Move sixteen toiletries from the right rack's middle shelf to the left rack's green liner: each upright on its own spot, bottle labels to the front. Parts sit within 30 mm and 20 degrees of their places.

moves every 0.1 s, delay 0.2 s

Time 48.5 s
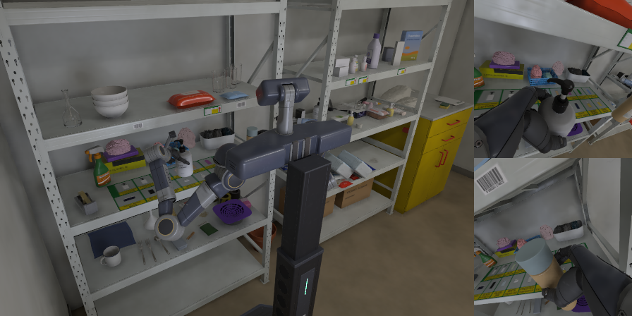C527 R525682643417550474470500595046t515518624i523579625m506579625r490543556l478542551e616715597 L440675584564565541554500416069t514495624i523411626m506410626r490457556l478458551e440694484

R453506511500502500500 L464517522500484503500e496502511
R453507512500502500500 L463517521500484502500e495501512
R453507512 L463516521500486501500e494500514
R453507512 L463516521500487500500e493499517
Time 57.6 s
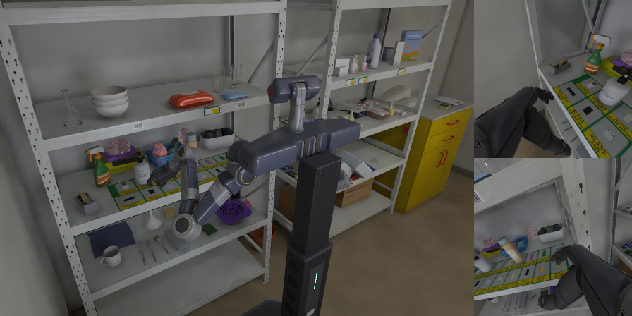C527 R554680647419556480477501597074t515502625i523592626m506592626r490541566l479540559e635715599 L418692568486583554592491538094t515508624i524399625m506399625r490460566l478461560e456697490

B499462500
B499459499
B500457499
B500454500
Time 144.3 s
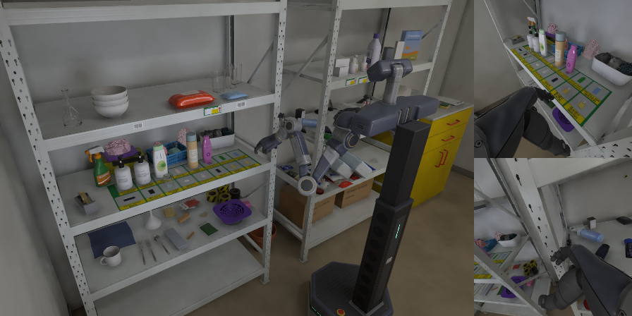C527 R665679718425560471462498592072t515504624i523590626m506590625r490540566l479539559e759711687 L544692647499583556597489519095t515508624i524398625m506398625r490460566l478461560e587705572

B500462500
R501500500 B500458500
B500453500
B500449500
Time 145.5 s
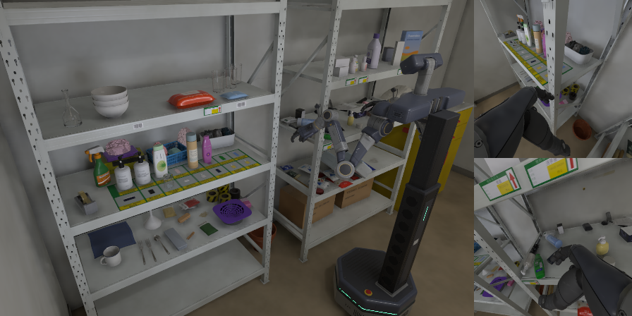C527 R722680756425560471462498592072t515504624i523590626m506590625r490540566l479539559e814711722 L601692684498583556598489519095t515508624i524398625m506398625r490460566l478461560e641705608

B500431500
B500431500
B499431500
B499431500
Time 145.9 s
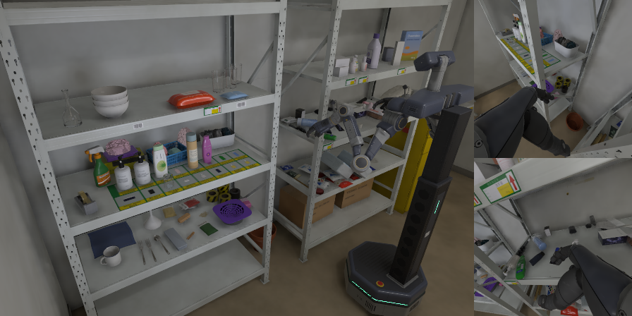C527 R749680773425559471462498592072t515504624i523590626m506590625r490540566l479539559e839711739 L628692701498583556598489519095t515508624i524398625m506398625r490460566l478461560e667705625

B500432500
B500434500
B500436500
B500439500
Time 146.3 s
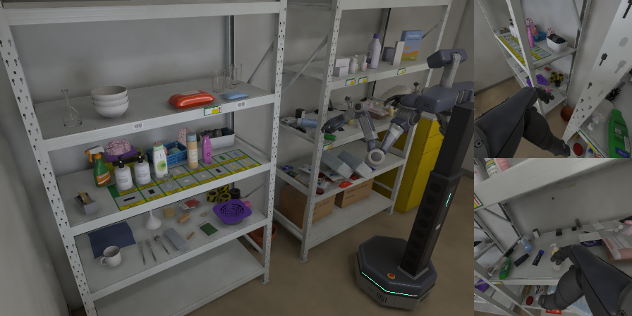C527 R775679789425559471462498592072t515504624i523590626m506590625r490540566l479539559e865711756 L654692718498583556598489519095t515508624i524398625m506398625r490460566l478461560e693705641

B500442500
B500444500
B500447500
B500451500
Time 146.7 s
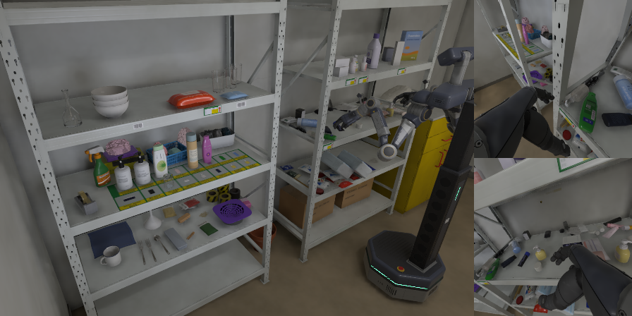C527 R797680804425559471462498592072t515504624i523590626m506590625r490540566l479539559e889711771 L676692733498583556598489519095t515508624i524398625m506398625r490460566l478461560e716705656

B500456500
B500460500
B500464500
B500469500
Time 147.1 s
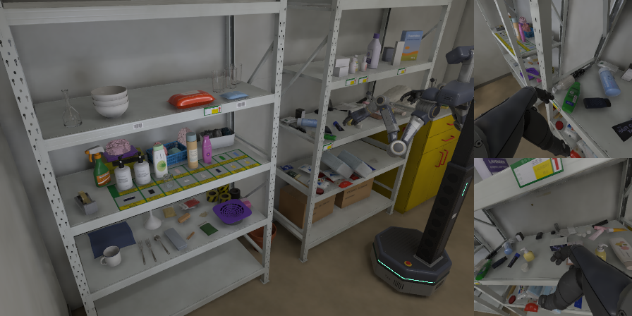C527 R814680815425559471462498592072t515504624i523590626m506590625r490540566l479539559e907711783 L693692743498583556598489519095t515508624i524398625m506398625r490460566l478461560e735705668

B500474500
B500479500
B500484500
B500489500
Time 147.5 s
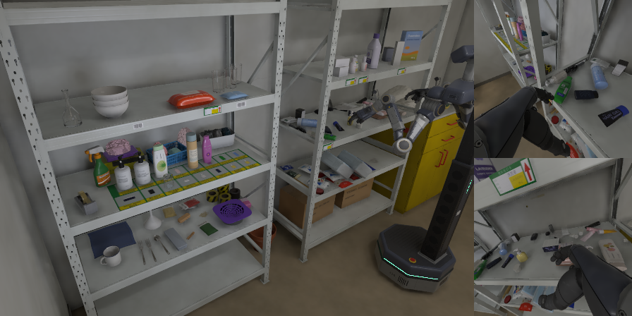C527 R826680823425559471462498592072t515504624i523590626m506590625r490540566l479539559e919711791 L705692752498583556598489519095t515508624i524398625m506398625r490460566l478461560e747705676

hold
hold
hold
hold
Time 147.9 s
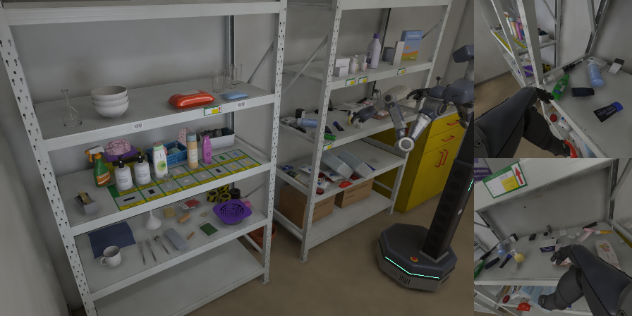C527 R830680825425559470462498592072t515504624i523590626m506590625r490540566l479539559e923711794 L709692754498583556598489519095t515508624i524398625m506398625r490460566l478461560e751705679

hold
hold
hold
hold
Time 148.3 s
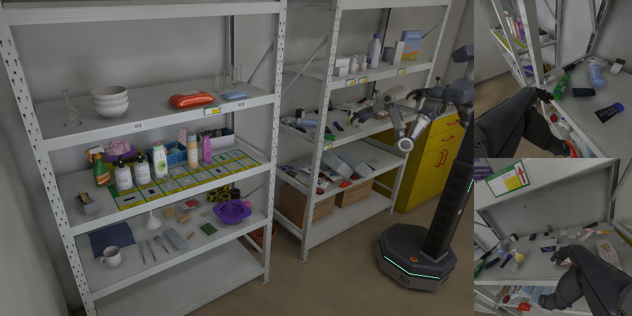C527 R829679825425560471462498592072t515504624i523590626m506590625r490540566l479539559e923711794 L708692753498583556598489519095t515508624i524398625m506398625r490460566l478461560e751705679

hold
L499500499t500499500i500501500m500501500
L491504502499497499500t500494500i500509500m500509500
L481508505497494499500t500494500i500510500m500511500
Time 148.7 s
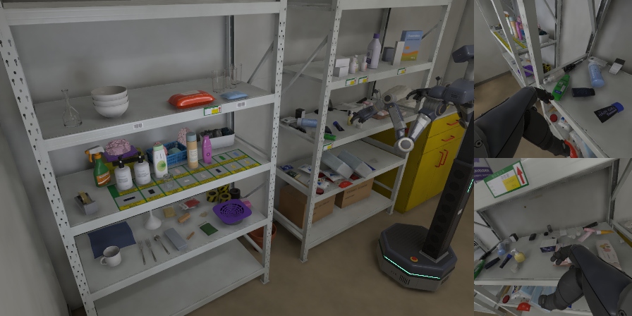C527 R829680825425559471462498592072t515504624i523590626m506590625r490540566l479539559e923711794 L708692753498583556598489519095t515508624i524398625m506398625r490460566l478461560e751705679

L476510507495490497500t500494500i500503500m500505500
L473512508493487495500t500494500i500503500m500503500
L467514509492485494500t500489501i500504500m500505500r500500499l501500499
L462515509492485494500t500497500i500502500m500502500r501500500l501500500e476480521
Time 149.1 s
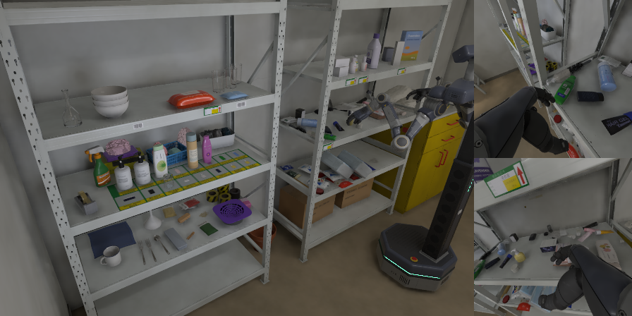C527 R829680825425559471462498592072t515504624i523590626m506590625r490540566l479539559e923711794 L699696756495586550594487531079t515501624i524406626m506407625r490460566l478461560e747702682

L458515509492485496500t500490500i500503500m500505499r500500499l501500499e477478523
L457515508491484498500t500503500i500499500m500498500r500500501l500500501e480479527
L462512508491484499500e482479531
L469509508491484499500e485479532
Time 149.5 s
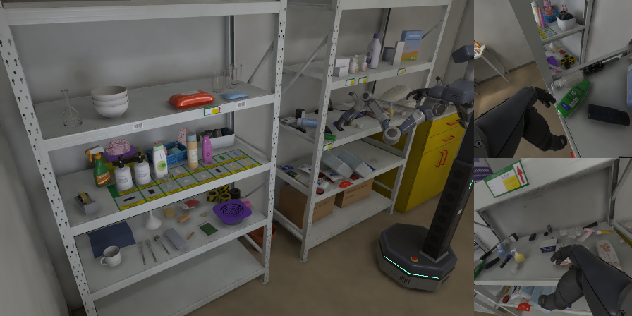C527 R829680825425559471462498592072t515504624i523590626m506590625r490540566l479539559e923711794 L681703760493592537583485554066t515492625i524410626m506412625r490460566l479461559e736694692

L478504507490484500500
L485501506490485500500
L491500504492486500500
L494501504493488500500r500500499
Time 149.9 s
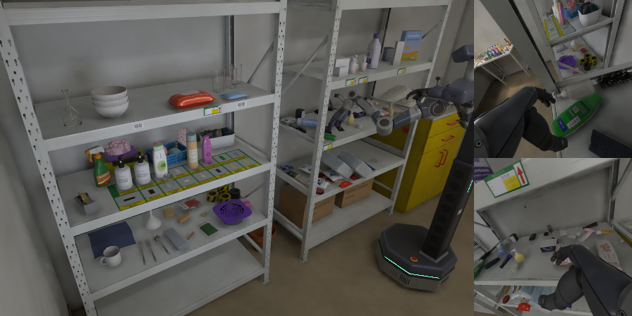C527 R829680825425560471462498592072t515504624i523590626m506590625r490540566l479539559e923711793 L668707763487597520567493574073t515497625i524409626m506409625r490460567l479461560e729684706

L494505505496492500500
L494509506498496499500
L497506503
L500502501
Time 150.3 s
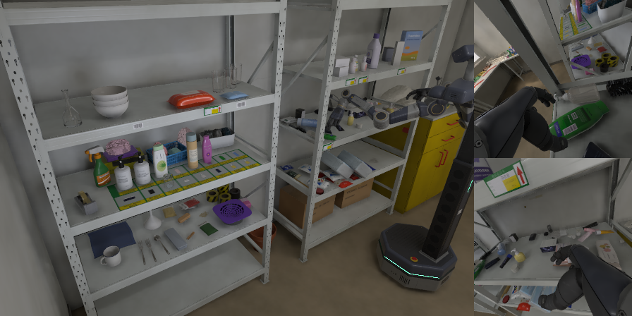C527 R829680825425559471462498592072t515504624i523590626m506590625r490540566l479539559e923711793 L665709765485598510555499583073t515497625i524409626m506409625r490460566l479461560e728679718

hold
hold
L502504498502500504500
L503510498504500507500
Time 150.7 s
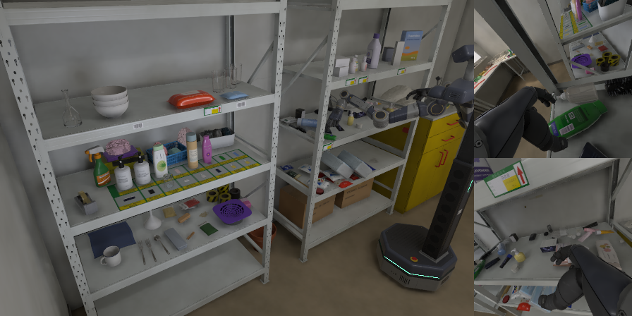C527 R829680825425559471462498592072t515504624i523590626m506590625r490540566l479539559e923711793 L663711766486599509554500584073t515497625i524409626m506409625r490460566l479461560e728678720

L503515500505500507500
L501518501504500506500
L499520502502500504500
L497520502e502504501
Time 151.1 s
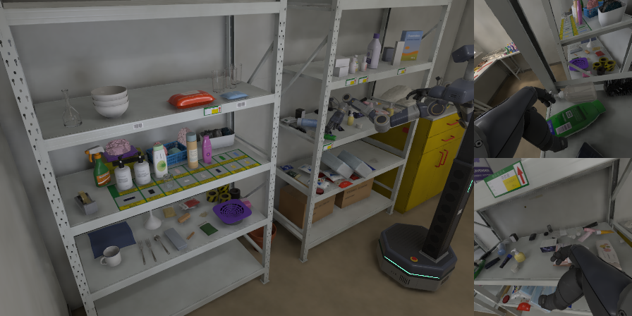C527 R829679825425559471462498592072t515504624i523590626m506590625r490540566l479539559e923711793 L664716766477596515554500584073t515497625i524409626m506409625r490460566l479461560e730684716

L497517502
L497513502
L498510501
L499507500
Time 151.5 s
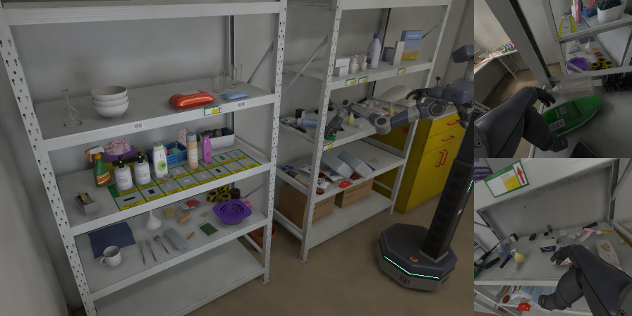C527 R829680825425559471462498592072t515504624i523590626m506590625r490540566l479539559e923711793 L662724767475596516554500584073t515497625i524409626m506409625r490460566l479461560e731687716

hold
L501500499
Lt500498500i500503500m500504500
Lt500497500m500505500
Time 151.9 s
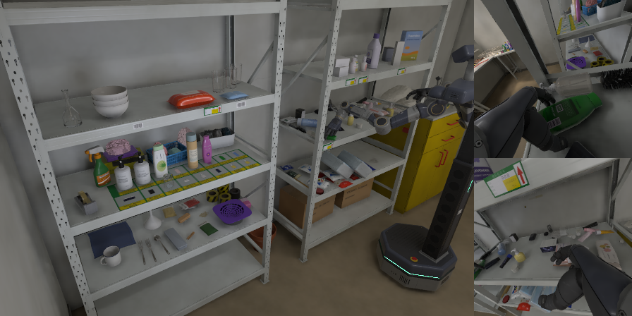C527 R829680825425559471462498592072t515504624i523590626m506590625r490540566l479539559e923711793 L661727768475596516554500584073t515497625i524409626m506409625r490460566l479461560e732688717

Lt500497500i500504500m500505500
Lt500497500i500504500m500505500
Lt500497500m500505500
Lt500497500i500504500m500505500
Lt500497500i500504500m500505500
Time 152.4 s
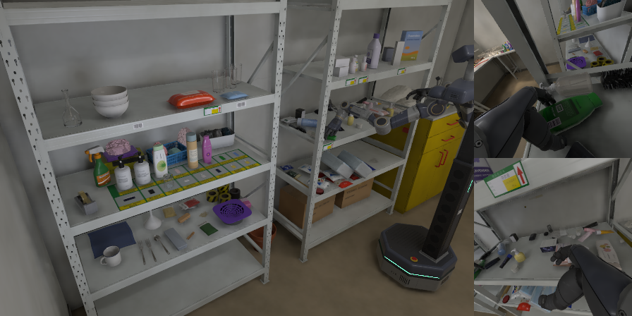C527 R829680825425559471462498592072t515504624i523590626m506590625r490540566l479539559e923711793 L661727768475596516554500584065t515494625i524414626m506415625r490460566l479461560e732688717

Lt500497500i500504500m500505500
Lt500497500i500505500m501500500
Lt500501500i500505500
Li500505500m500499500
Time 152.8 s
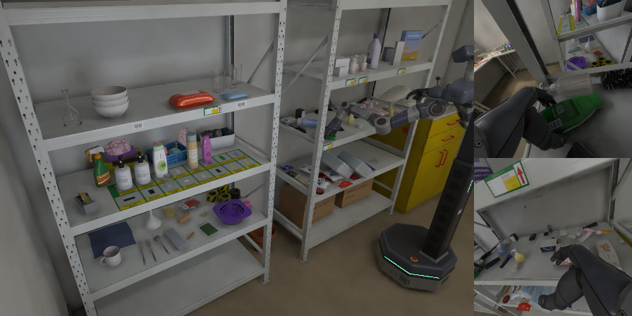C527 R829680825425559471462498592072t515504624i523590626m506590625r490540566l479539559e923711793 L661727768475596516554500584057t515491625i524418626m506420626r490460566l479461560e732688717

Lt500492499m500505499l500500499
Lt501475497i499510498m499513497r500500498l501500498
Lt503461491i498516496m499518494r500500497l501500497
Lt504460490i498519496m499519495r500500497
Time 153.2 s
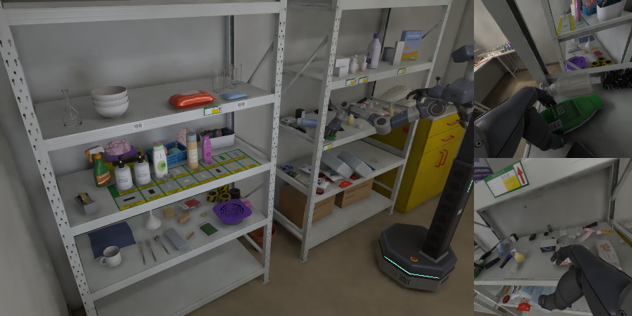C527 R829680825425559471462498592072t515504624i523590626m506590625r490540566l479539559e923711793 L661727768475596516554500584055t515491625i524422626m506420625r490460566l478461560e732688717

Lt504459489i498522496m500521494r500500497l501500497
Li498522495r500500497
Lr500500497l501499497
Lr500500497
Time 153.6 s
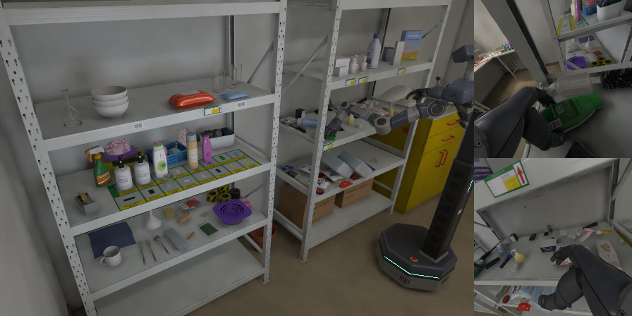C527 R829680825425559471462498592072t515504624i523590626m506590625r490540566l479539559e923711793 L661727768475596516554500584051t515488624i523422625m506422625r490460562l479461557e732688717

Rt500505500i500496500m500496500 L501497499l500500498
Rt500506500i500490500m500490500 L502491500r500499497l500500498
Rm500495500 L503485500501501500500
Rt500505500i500496500m500495500 L505483500502503500500
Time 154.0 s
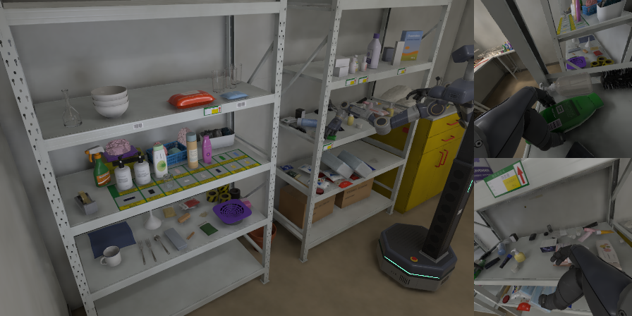C527 R829680825425560471462498592067t515506624i523588626m506588625r490540566l479539559e923711793 L661727768475596516554500584050t515488625i523422625m507423625r490460559l479461553e732688717

Rt500505500i500498500m500497500 L508484500504505499500r499499499l500499499
Rt500501500m500499500 L514485502506509498500
Rt500514499i500491499m500493499r500500499l500500499 L520486504508512498500
Rt500502500i500499500m500499500r499500500l500501500 L528485506510514499500r500498499l500499499
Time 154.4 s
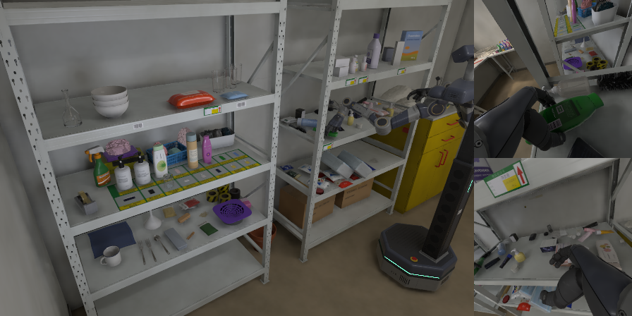C527 R829680825425560471462498592055t515511624i523581626m506582625r490540566l479539559e923711793 L663721768477595520558497582050t515488625i523422625m507423625r490459557l479460552e731687715

Rt501515498i500494499m500492499r500500499l500500499 L534485508511515499500e508514478
Rt500495500i500504500m500502500r500500501l500500501 L539486511511515498500e509513481
L542486512511515498500e511515486
Rm500504501 L544487513511515499500e513516488
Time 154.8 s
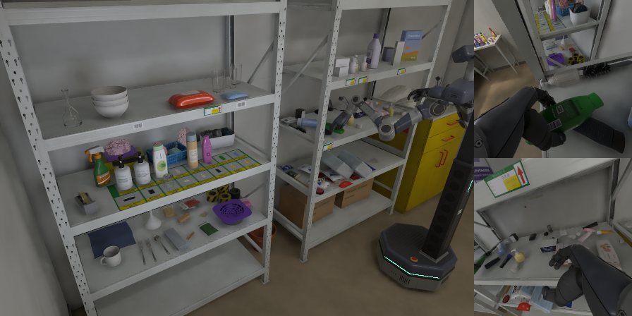C527 R829680825425560471462498592038t516522624i523575625m506576625r490540565l479539559e923711793 L677714772486591540575484564050t515488625i523422625m507423625r490457556l478459551e734693705

L545488513511515499500e514516490
L546489514510515499500e514516492
L546491514510515499500e515516494
L547492515511516499500e516516495
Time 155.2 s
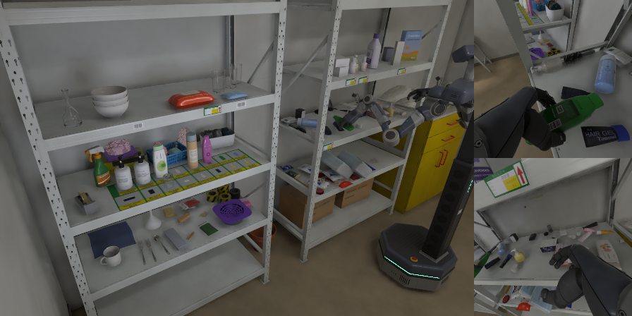C527 R829680825425560471462498592050t515514624i523579625m506580625r490540566l479539560e923711793 L694709778497584554586474545050t515488625i523422625m507423625r490457556l478459551e740700699

R500500500 L547493515511516499500e517516496
R494502503501496502500 L547494514510516499500e518515498
R487505506502491504500 L547495515509516498500e518515499
R485507507503487505500 L546496515509516498500e518514499
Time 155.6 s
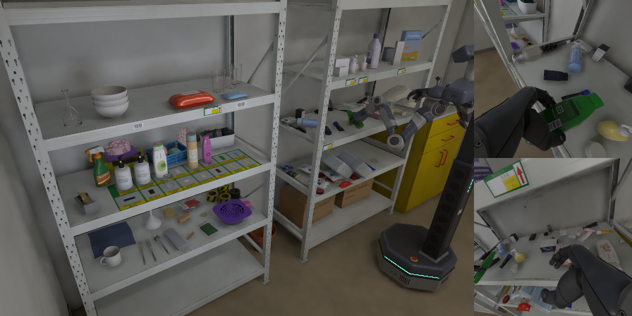C527 R829680825425559470461497592050t515514624i523579625m506580625r490540566l479539560e923711794 L718705786514573567593468515050t515488625i523422625m507423625r490457556l478459551e747708696

R486506508503485506500 L545497515509516498500e518514499
R486505507504484508500 L544497514509516497500e518513500
R485504506505484509500 L542498513509516497500e518511500
R482504506505485508500 L538498511509516497500e516510499
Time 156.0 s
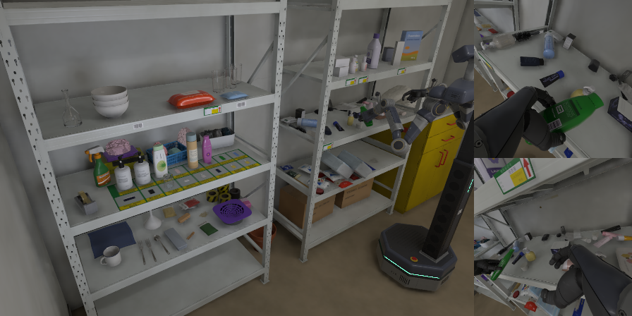C527 R822682828428555457443490582050t515514624i523579625m506580625r490540566l479539560e920712795 L739704793533563570593465487050t515488625i523422625m507423625r490457556l478459551e756714696

R479505506504485507500 L536498510508516496500e514508500
R477505505504484507500 L533498509508516495500e512506501
R478504505505484507500 L531499509508516495500
R481503503505484507500 L530499508508516495500
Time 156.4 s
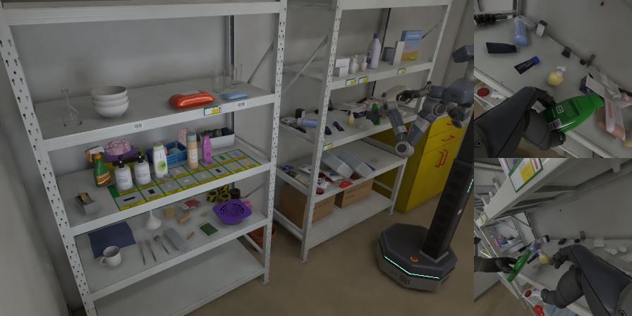C527 R813685831434550443427477564050t515514624i523579625m506580625r490540566l479539560e915712801 L757703799554552567584463461050t515488625i523422625m507423625r490457556l478459551e763719696

R484502501504484506500 L531498508508516495500
R487502500504483505500 L534498509508516495500
R490501499504483505500 L538498510509515495500e508503504
R492500498504483505500 L541498511508514496500
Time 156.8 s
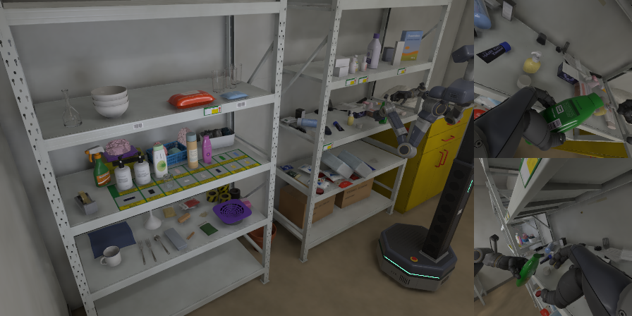C527 R805686832446548431416466542050t515514624i523579625m506580625r490540566l479539560e907708810 L771702803573539557569464437050t515488625i523422625m507423625r490457556l478459551e768722697

R494500496504483504500 L541498510507512497500
R495500496504483504500 L535498508506509498500
R496500496503483504500 L527498506504506499500
R495499495503483505500 L514498502
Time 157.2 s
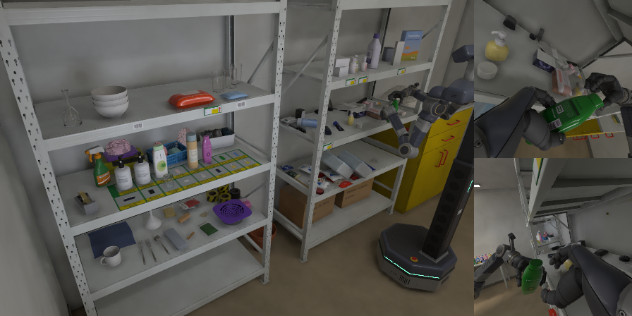C527 R802687831463550422411458516050t515514624i523579625m506580625r490540566l479539560e898703819 L789701808585529544552468421050t515488625i523422625m507423625r490457556l478459551e772723699

R494500494503483505500e476481515 L504499499
R493500493503483504500 L500499498501500500500i499521496m499520494
R493500493504484504500
R494500492503486504500
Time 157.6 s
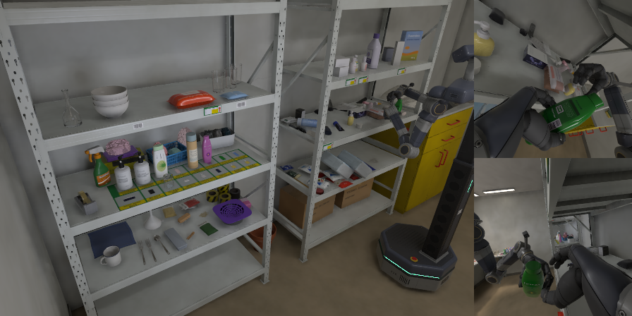C527 R801687830478551417412452494050t515514624i523579625m506580625r490540566l479539560e888696826 L795701809587527542549470418050t515488625i523422625m507423625r490457556l478459551e774724701

R495500492502489504500
R497499495501494502500
hold
hold
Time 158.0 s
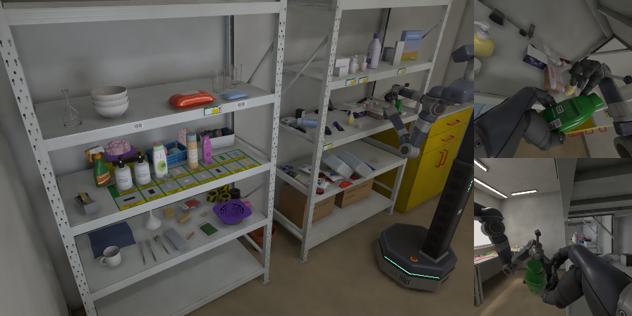C527 R798687827494554416420447472050t515514624i523579625m506580625r490540566l479539560e877690829 L795701809587527542549471418050t515488625i524422626m506423625r490457556l478459551e774724700

hold
R501505489502499501500
R501510480504498502500
R501513477503498502500
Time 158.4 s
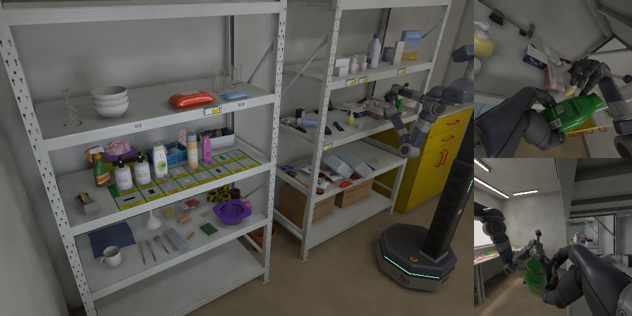C527 R798687826494554416420447471050t515514624i523579625m506580625r490540566l479539560e876689829 L795701809587527542549471418050t515488625i524422626m506423625r490457556l478459551e774724700

R500513477
R500512480
R500509484
R500507488e504505497
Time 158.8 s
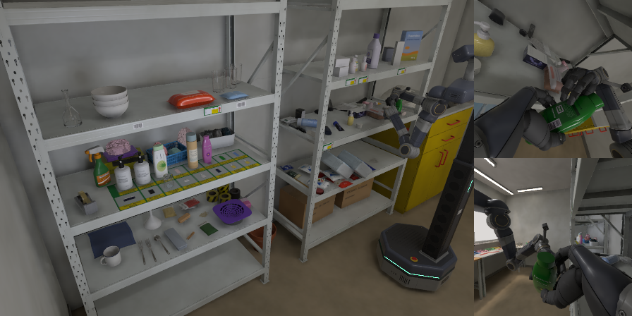C527 R798693817495557418422447468050t515514624i523579625m506580625r490540566l479539560e878695825 L795701809587527542549471418050t515488625i524422626m506423625r490457556l478459551e774724700

R500505491
R501502495
hold
hold
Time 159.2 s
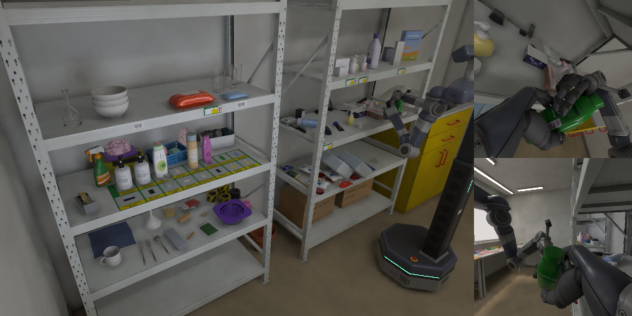C527 R798696812495557418422447468050t515514624i523579625m506580625r490540566l479539560e880699823 L795701809587527542549471418050t515488625i524422626m506423625r490457556l478459551e774724700

Rt500506500i500495500m500495500
hold
Rm500495500
Rt500504500i500496500m500495500
Ri500496500m500495500
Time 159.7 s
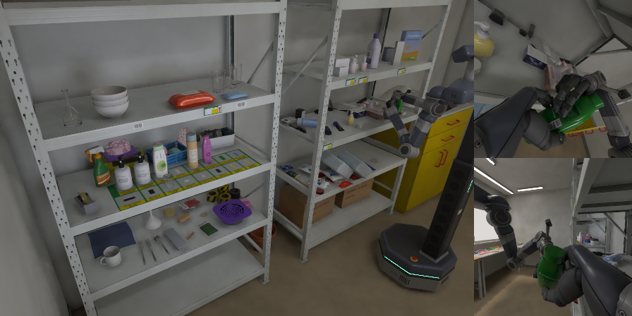C527 R798697812495557418422447468041t515519624i523575625m506575625r490540566l479539560e881699823 L795701809587527542549471418050t515488625i524422626m506423625r490457556l478459551e774724700

Rt500503500i500496500m500495500
Rt500503500i500496500m500500499
Rt500503500i500496500
Rt500503500i500501500m500501500
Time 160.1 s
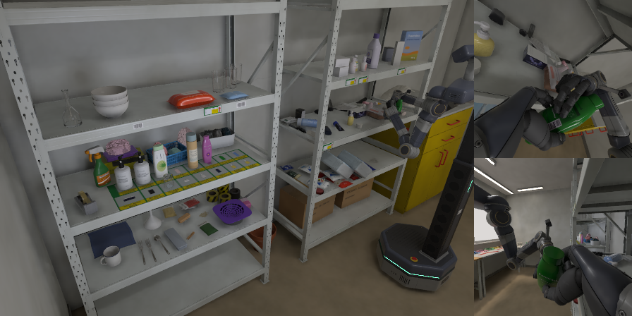C527 R798696812495557418422447468034t515522624i523571625m506571626r490540566l479539560e881699823 L795701809587527542549471418050t515488624i524422626m506422625r490457556l478459551e774724700

Rt500499500i500499500
Rt500508498i500495499m500495499r500500498l500500499
Rt501518495i499489498m500491497r500500497l501500497
Rt502524493i499487497m500488496 Lt505459488i498521495
Rr500500497l501501497
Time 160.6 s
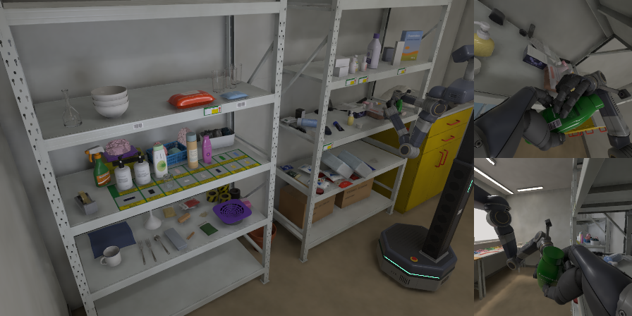C527 R798696813495557418422447468032t516524624i524571625m506571625r490540566l479539560e881699823 L795701809587527542549471418050t515488624i524422626m506422625r490457556l478459551e774724700

Rt502523493i498486496m499488496r500500497l501500497
Rr500500497
Rr500500497l500500498
Rr500500497l500500498
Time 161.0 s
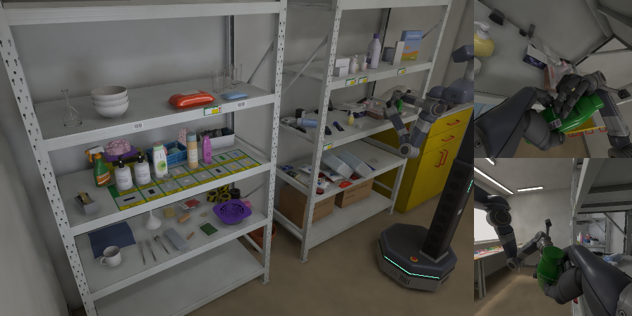C527 R798697812495557418422447468029t516526624i524570625m506570625r490540562l479540556e881699823 L795701809587527542549471418050t515488624i524422626m506422625r490457556l478459551e774724700

hold
Rr500501498l500501498 Lt503479497i499511499m499511498
Lt500499500i500501500m500501500
Lt500501500i500499500m500499500
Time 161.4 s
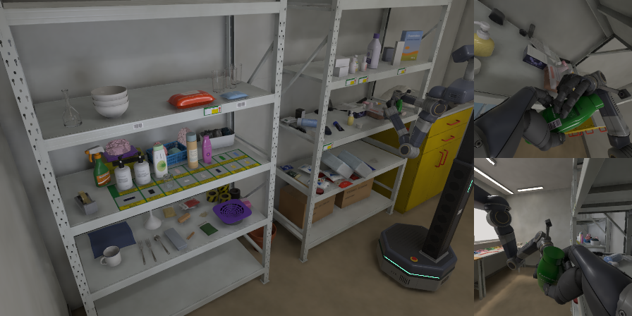C527 R798696812495557418422447468029t515526624i523570625m506570625r491540559l479539553e881699823 L795701809587527542549471418050t515488624i524422626m506422625r490457556l478459551e774724700

Rr499501499l500501499 Lt500502500i500497500m500497500
Lt500503500i500497500m500497500
Lt501507500i500493500m500493500r500501502l500501501
Rm500490497r500502499l500501499 Lt501511499i500487499m500486499r500503503l500501503
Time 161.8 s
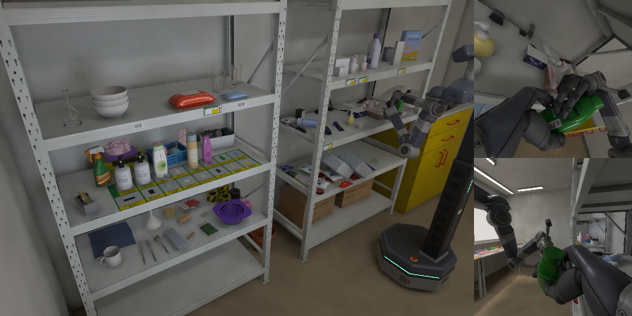C527 R798697812495557418422447468029t515526624i523570625m506569625r490541557l479541552e881699823 L795701809587527542549471418056t514491624i524420626m506420626r490457556l478459551e774724700

Lt500508500i500490500m500489500r500501505l501502506
Lt500503500m500494500r500501503l501501505
Lr500500502
L498499497r500500503l500500502
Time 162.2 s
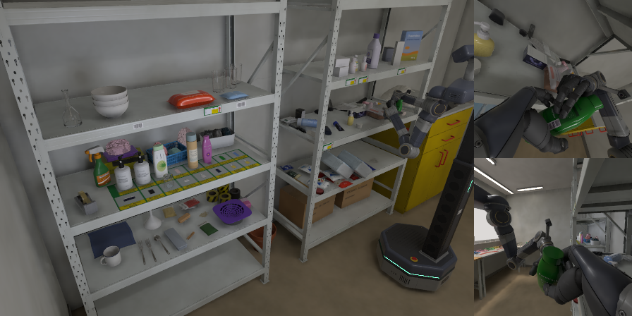C527 R798697812495557418422447468029t515526624i523570625m506569625r490542556l478542551e881699823 L795701809587527542549471418074t515499624i524410626m506410625r490459558l478460553e774724700

L493498495r500499504l500500502
L486495492
L481494489r500500502l500500502e488496494
L478493484499500502500
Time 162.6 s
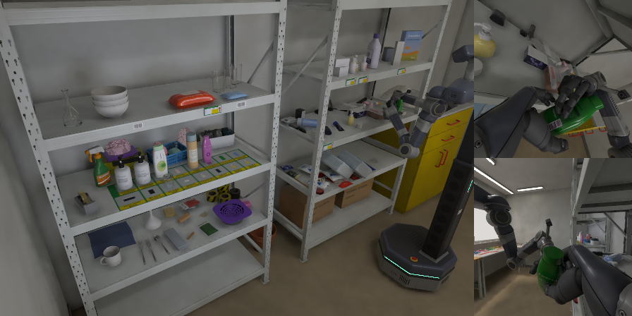C527 R798697812495557418422447468029t515526624i523570625m506569625r490543556l478542551e881699823 L793700808587527542549471418078t515500624i524407626m506406626r490459563l478461558e774724700

L475491479498501504500r500501501
R505498499501502499500 L475490472498501508500
R514497499501506497500 L477490464497501513500r500501501l501500500
R519497499502509494500 L480490460496502514500e483488481
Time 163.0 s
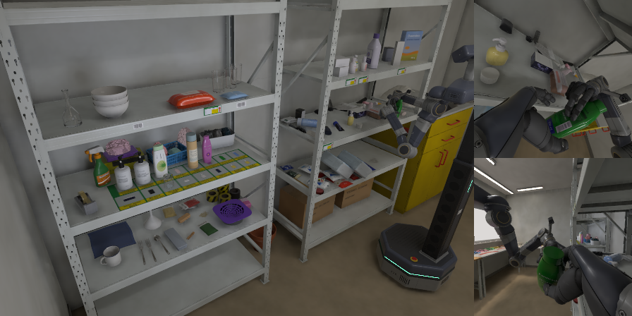C527 R798697812495557418422447468029t515526624i523570625m506569625r490543556l478542551e881699823 L783697802586530541550471418078t515500624i524407626m506407626r490459565l478461559e769722697

R520496500504512492500 L483489461495502514500
R517496500505513491500 L485491467495502512500
R515496500505514491500 L488493474496502509500
R515496500504514490500 L493496483498501505500
